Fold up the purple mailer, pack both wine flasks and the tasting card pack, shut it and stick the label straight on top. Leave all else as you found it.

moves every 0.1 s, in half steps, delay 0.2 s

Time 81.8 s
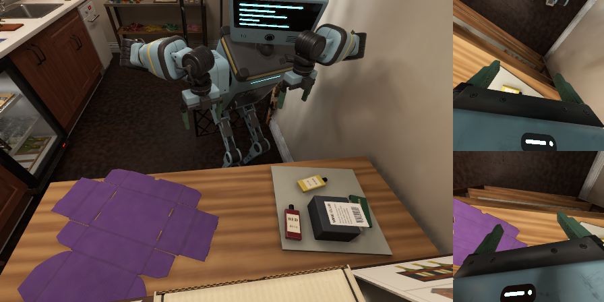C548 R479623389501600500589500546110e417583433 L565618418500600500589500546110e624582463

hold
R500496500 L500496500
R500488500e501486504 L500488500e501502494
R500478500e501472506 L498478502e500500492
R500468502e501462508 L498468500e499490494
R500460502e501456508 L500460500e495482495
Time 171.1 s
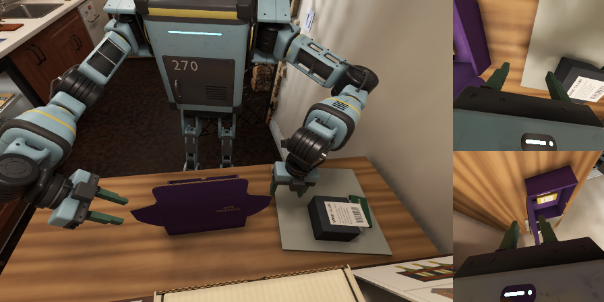C548 R440623304564577510487499599041e394584376 L551643330500600500600500496075e597583391

L623502503500510500500
L623500503500510500500
L622500501500510498500
L620500502500510498500
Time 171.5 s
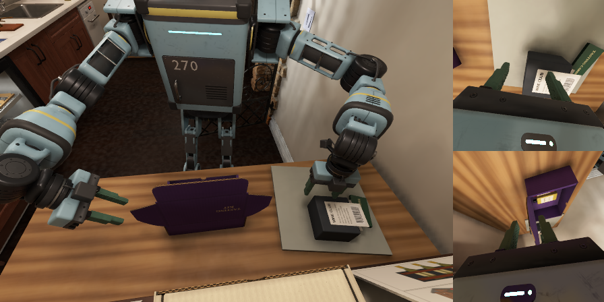C548 R440623304564577510487499599041e394584376 L578643330499600500599501488075e606579401

L618502502500510500500
L608506502500510500500
L594510503500508498500e502494500
L559516501
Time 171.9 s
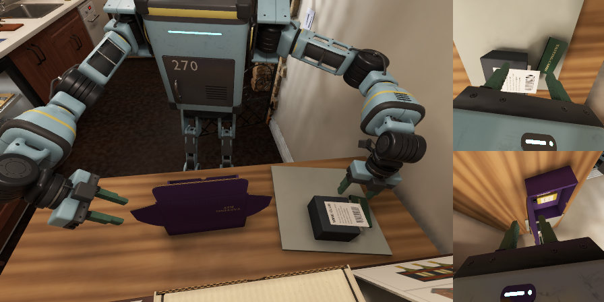C548 R440622304564577509487499599041e394584376 L605643331499600500598501481075e610578407

L529522501500502500500
L508532499500502500500
L502536500
L500526500
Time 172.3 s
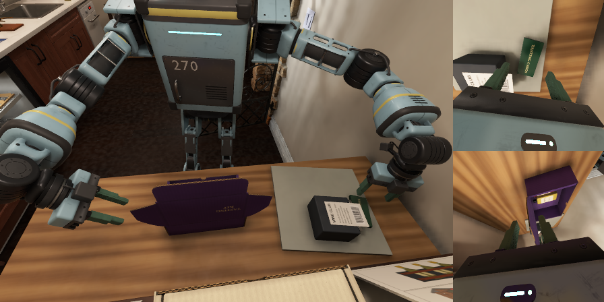C548 R440623304564577510487499599041e394584376 L619646332499600500597501477075e610578407

hold
hold
hold
L502530500
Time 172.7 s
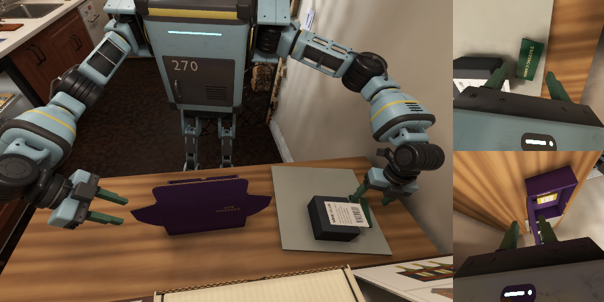C548 R440622304564577509487499599041e394584376 L619651331500600500597500476075e609580406

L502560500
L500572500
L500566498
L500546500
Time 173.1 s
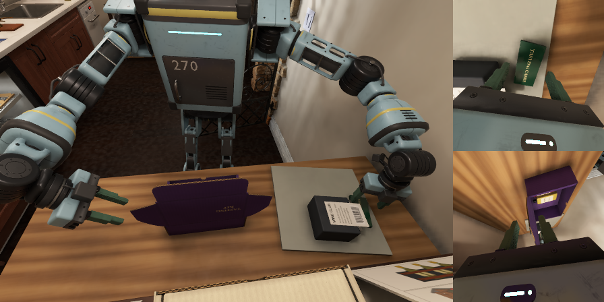C548 R440623304564577510487499599041e394584376 L620660331500600500597500476075e607582404

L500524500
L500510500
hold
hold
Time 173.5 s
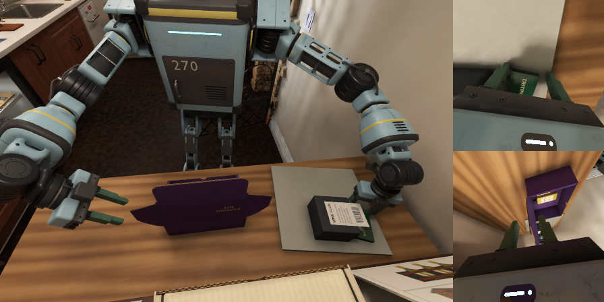C548 R440622304564577509487499599041e394584376 L620668331500600500597500476075e605587402

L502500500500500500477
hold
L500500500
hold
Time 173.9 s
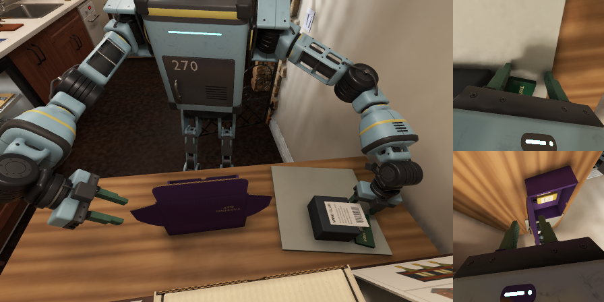C548 R440622304564577509487499599041e394584376 L620669331500600500597500476061e604588402

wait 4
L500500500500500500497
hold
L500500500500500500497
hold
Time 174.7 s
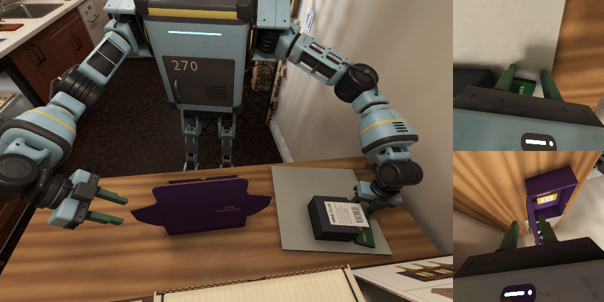C548 R440623304564577510487499599041e394584376 L620669331500600500597500476049e604588402

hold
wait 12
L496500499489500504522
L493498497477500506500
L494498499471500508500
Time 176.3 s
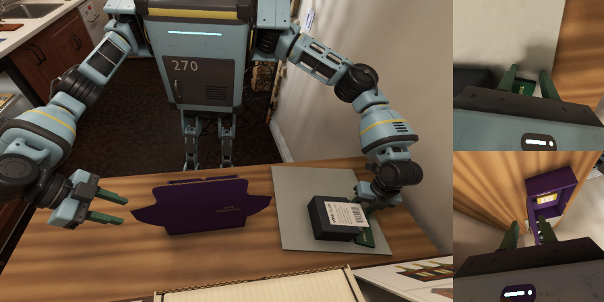C548 R440623304564577510487499599041e394584376 L620669331500600500597500476046e604588402

L491496498471500508500
L493496493473498507500
L493498487473498507500
L494500479473500507500
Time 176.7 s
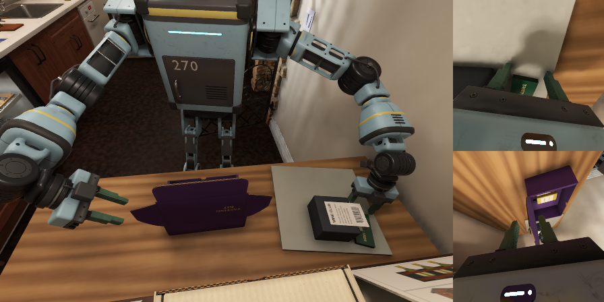C548 R440622304564577510487499599041e394584376 L618668331495598480597500476068e611585412

L492500471475502507500
L492500471481500506500
L493502475489500504500
L497502484494500501485
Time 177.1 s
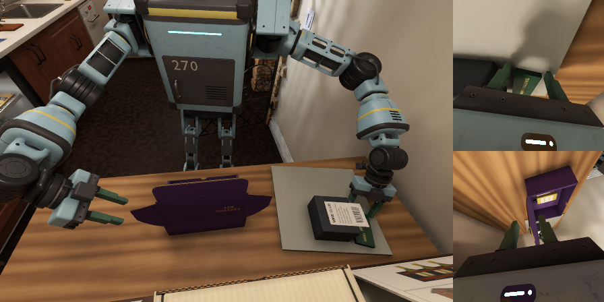C548 R440622304564577509487499599041e394584376 L617668326491592461597500476068e613585416

hold
L498502498
hold
hold
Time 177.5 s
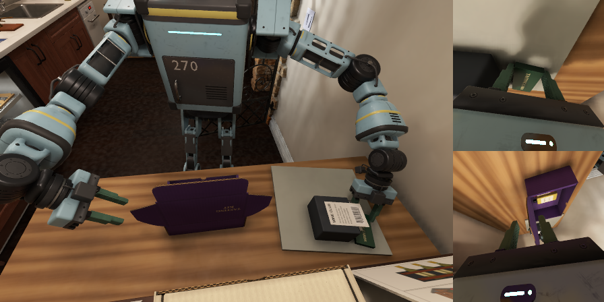C548 R440623304564577510487499599041e394584376 L617668323490589456597499477055e612586416

L498502500500500502497
hold
hold
L506502519
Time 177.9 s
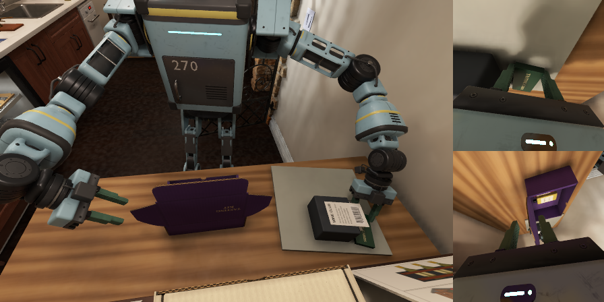C548 R440623304564577510487499599041e394584376 L616668323490589456597500477055e612586416

L512502543
L520502565
L525500577
L523500567
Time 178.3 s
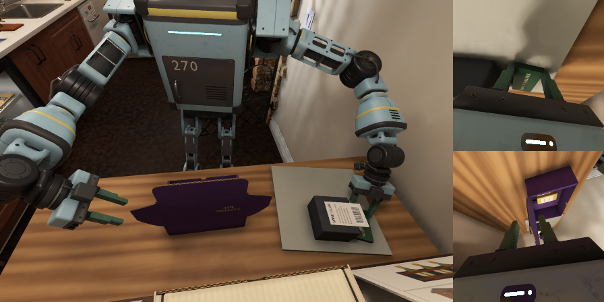C548 R440623304564576510487499599041e394584376 L618668328490589456597500477055e614584419

L515500546
L506500523
L501500508500500500510
L500500500502500500500
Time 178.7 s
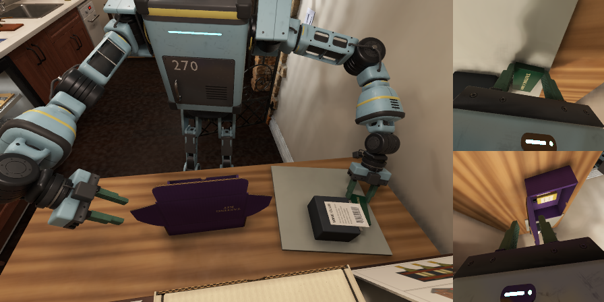C548 R440622304564577510487499599041e394584376 L622668341490589456597500477055e618577429

L500500498506500499500
L499502492512502498500
L497504484518500497500
L496504476527500493500e483524450
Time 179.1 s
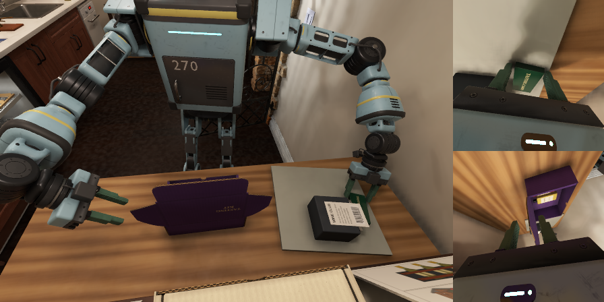C548 R440622304564577509487499599041e394584376 L622668341490591459597500477065e618577429

L494506471535500491500e473530430
L493506465537502491500
L492504471537502491500
L493502475529500492500
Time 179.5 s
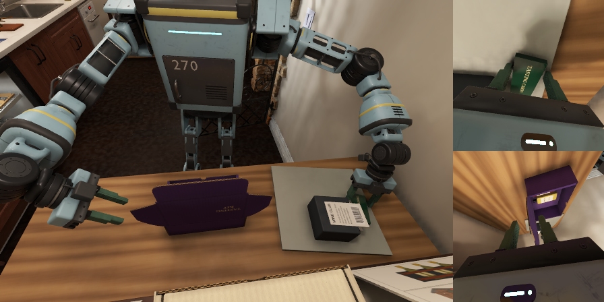C548 R440622304564577509487499599041e394584376 L621668336495598480597500477065e614582419

L495502483521500494500
L499500492511500496500
hold
hold
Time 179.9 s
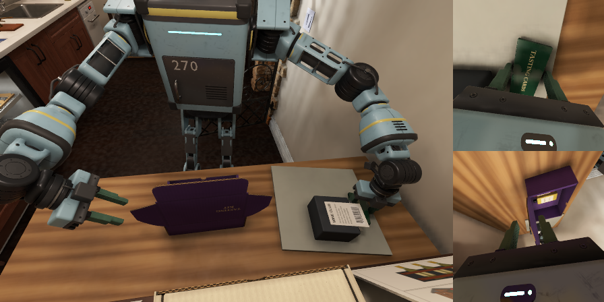C548 R440623304564577510487499599041e394584376 L619669332500600500597500477065e606588404

L500500500500500500487
L500502500
hold
hold
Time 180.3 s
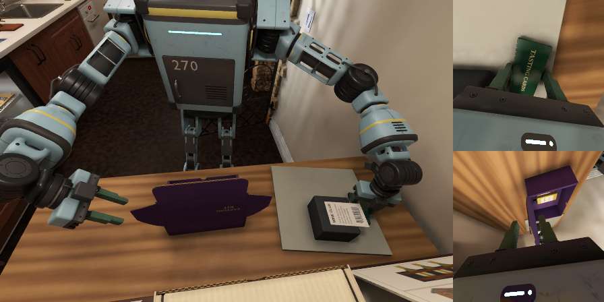C548 R440622304564577509487499599041e394584376 L620669332500600500597500477057e605588402

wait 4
L507474495
L516442489
L516412489
L507400495
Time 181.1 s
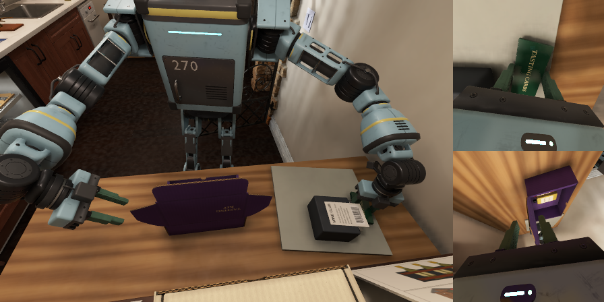C548 R440623304564577510487499599041e394584376 L621665331500600500597500477055e605587402

L496414499
L478444500500498500500
L450470503500494500500
L424480506500492500500
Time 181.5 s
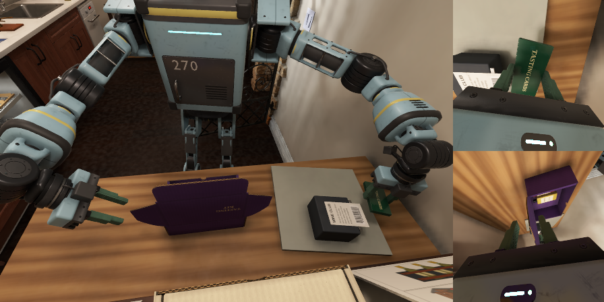C548 R440622304564577509487499599041e394584376 L621646330500600500597500477055e608580405

L400490509500492500500e506492509
L384498512500490500500e502494500
L380500510500490500500
L378500511500490502500
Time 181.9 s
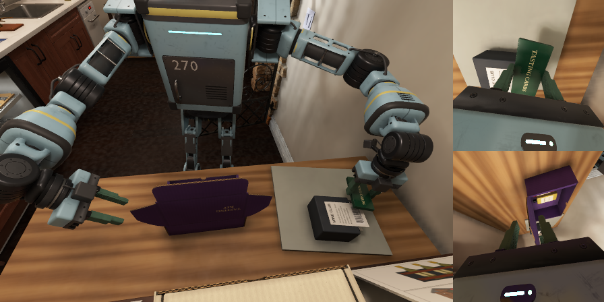C548 R440622304564577510487499599041e394584376 L602642331500600500598500483055e610578407

L380498510500488502500
L378500511500488500500
L380500510500490500500
L380500510500490502500e468512457
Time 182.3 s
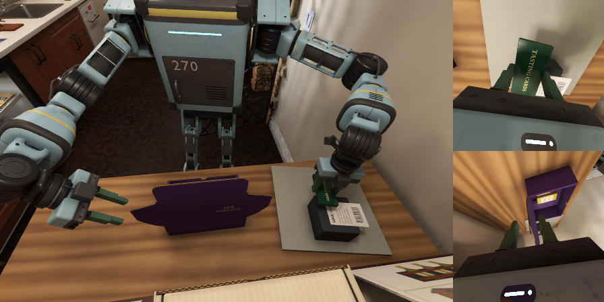C548 R440622304564577509487499599041e394585376 L576643334500600500600500491055e608579404

L380500510500488502500e461510452
L379498508500488500500
L379500504500490500500
L378502499500490502500
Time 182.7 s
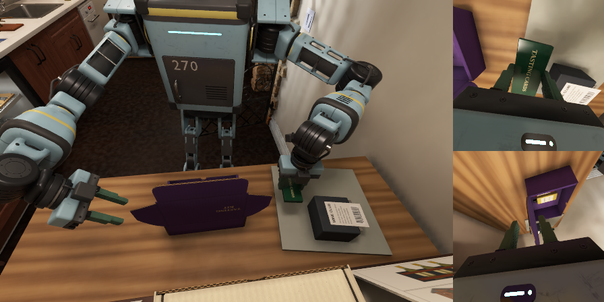C548 R440622304564577509487499599041e394584376 L549642336500600500600500500055e601582395

L380500488500488502500
L383500481500488500500e416510441
L390504480500490500500
L405510481500492500500
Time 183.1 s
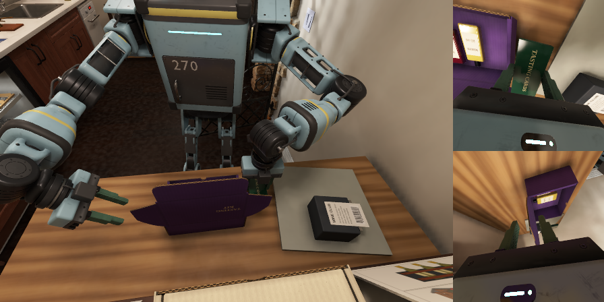C548 R440623304564577510487499599041e394584376 L522643335500600500600500508055e586587382

L432526486500494502500
L458544492498496502500
L479576498
L492598500
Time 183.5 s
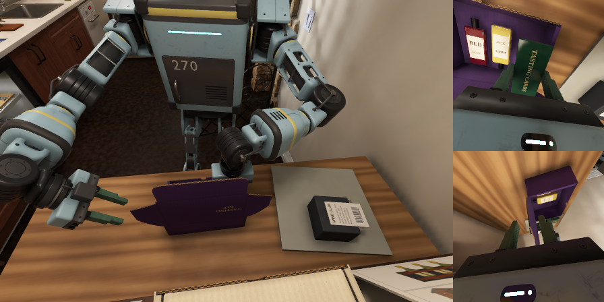C548 R440623304564577510487499599041e394584376 L503647331500600501599500514055e569590373

L498592500500500500500e485536507
L500568500
L500544500
L500526500
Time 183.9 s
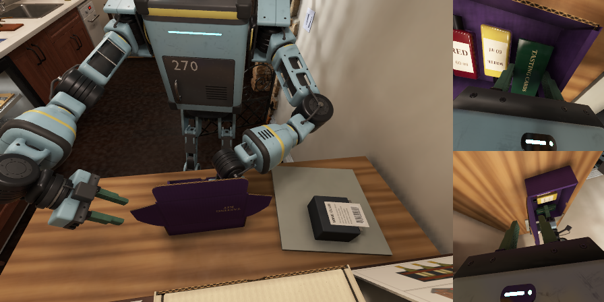C548 R440623304564577510487499599041e394584376 L501666331500600501599500515055e564598374

L500512500
L500504500500500500509
L500500500
hold
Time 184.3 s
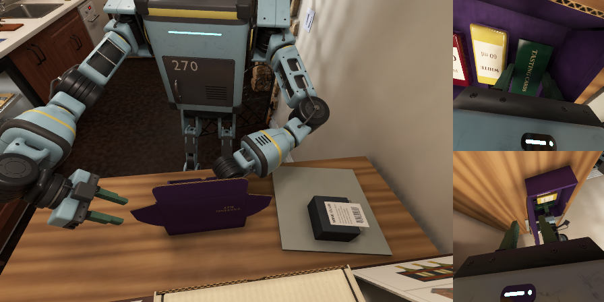C548 R440622304564577509487499599041e394584376 L501671331500600500599500514055e563601375

hold
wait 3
L500474502
L501444504
L501414504
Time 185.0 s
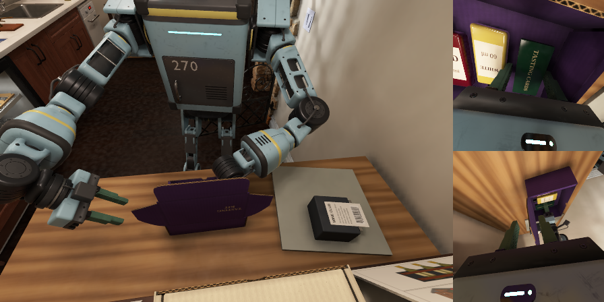C548 R440623304564577510487499599041e394585376 L501671331500600500599500514063e562601375

L505398507500504500500e522452490
L522394510500518500500e533444494
L543398510500536500477
L563412511502552500500
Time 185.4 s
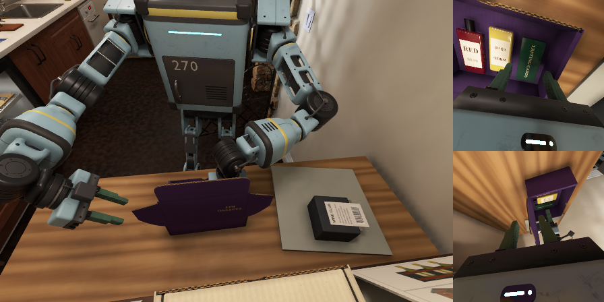C548 R440622304564577510487499599041e394584376 L502654332500600500599500513064e567594373

L579422512502564498500
L585428510500570498500
L581430509500570500500
L561444499502564500500
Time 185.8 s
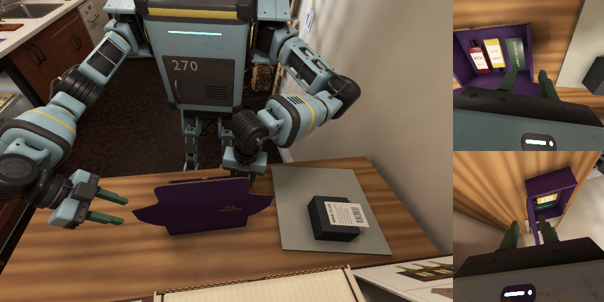C548 R440623304564576510487499599041e394584376 L515633334500600500597500476041e579583376

L540458486502556500500
L521472472502554500500
L508476456500558500500
L495482440500566500500e464482472
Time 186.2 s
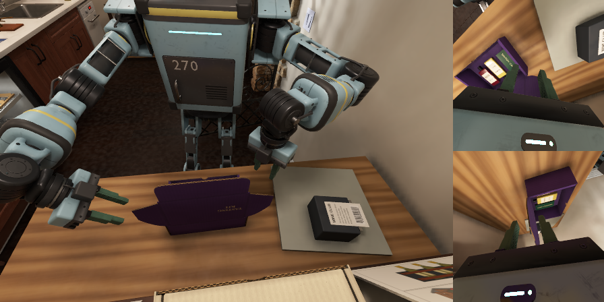C548 R440622304564577509487499599041e394584376 L529621334499600500575500434041e589576381

L489486429500570498500e453480466
L489490439500558498500
L492494455500542500500
L496496476500524500500
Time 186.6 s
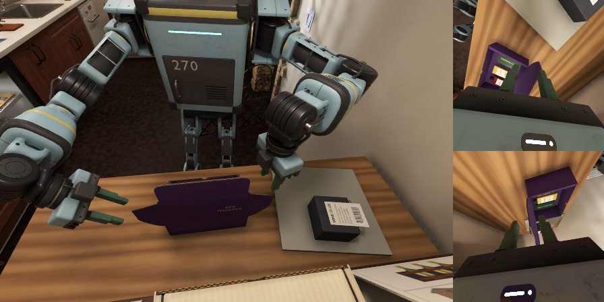C548 R440622304564577509487499599041e394584376 L529616322500600500535500406041e582573376

hold
L500500500
hold
R502502500 L500502500
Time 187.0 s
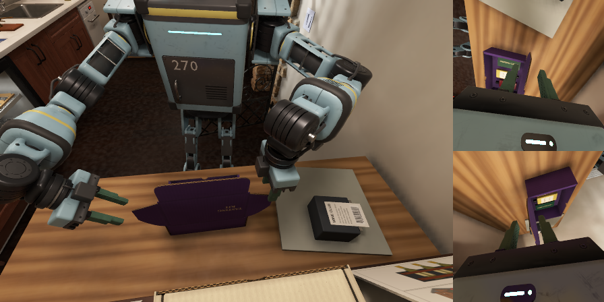C548 R440623304564577510487499599041e394584376 L528615316500600501516501401041e577572373

R508510500 L500512500
R517518503 L500522500
R527526503 L500534498
R533530502498500500500 L500540498
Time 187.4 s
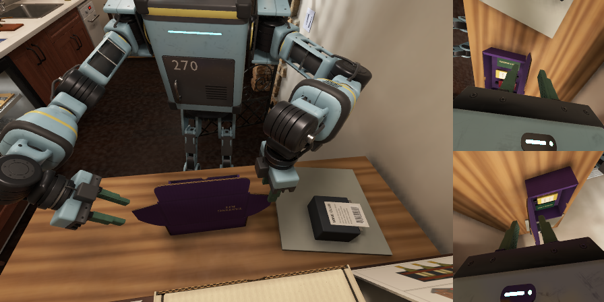C548 R441624305564576510487499599041e395585376 L528617316500600501516500401041e577572373

R529528503 L498536500
R521520504 L500526500
R511510502 L500514500
hold
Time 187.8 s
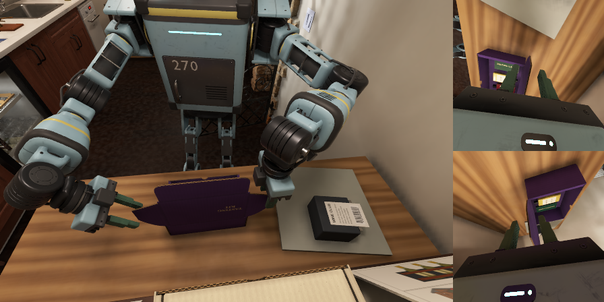C548 R447630305564577509487500599041e397589376 L527625316500600501516501401041e577576374

hold
R500500500500500500460 L500500500500500500460
hold
hold
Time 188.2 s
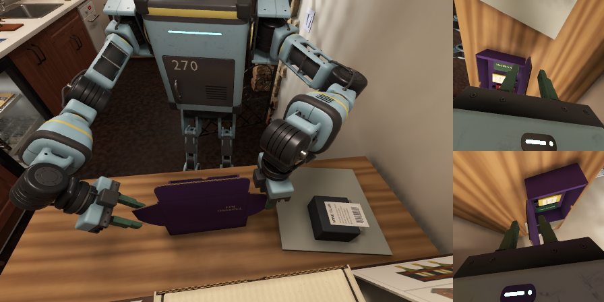C548 R448631305564577509487500599041e397589377 L527626316500600500516500401040e577577374

hold
hold
hold
hold
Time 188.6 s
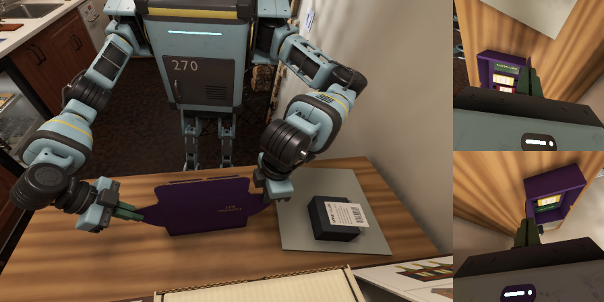C548 R448631306564577509487500599002e397589377 L527626316500600501516501401002e577577374

hold
hold
hold
R500498498
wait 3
R499498504500512500506 L497500507500488500506
R500500512500524500500e436542528 L496500513498474500500
R499502518498534500500 L493500518498464500500
